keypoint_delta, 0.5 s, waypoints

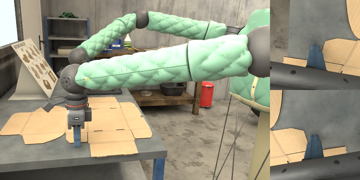R -254 376 1075, 0 100 0, -21 0 98, 0. L -169 376 671, 0 100 0, -20 0 98, 0. Base. Camera 1248, 1 28 96, 100 -4 0

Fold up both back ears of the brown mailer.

R503501490 L499502512500499500500499500 B500500500
